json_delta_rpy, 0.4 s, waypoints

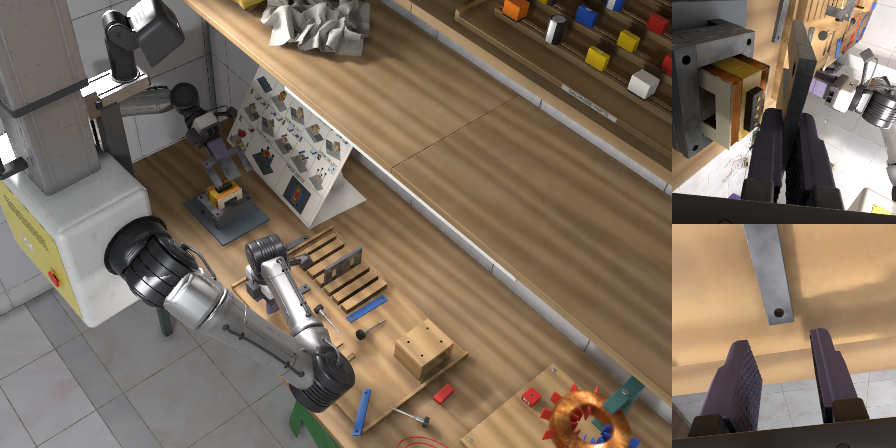R 313 -178 58, 0 1 -100, -6 -100 -1, 36. L 473 203 157, -5 -87 -50, -3 -50 87, 8. Base. Camera -344 -1048 1544, 47 47 -74, 73 -68 3

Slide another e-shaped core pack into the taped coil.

{"right": {"position": {"x": 0.1, "y": -0.3, "z": -0.1}, "rotation": {"roll": -0.1, "pitch": 0.0, "yaw": 0.0}}, "left": {"position": {"x": -16.6, "y": 66.7, "z": -39.6}, "rotation": {"roll": -17.3, "pitch": 1.1, "yaw": -0.2}, "grip": 0.00}, "base": {"forward": 0.1, "left": 0.0, "turn_left": 0.0}}
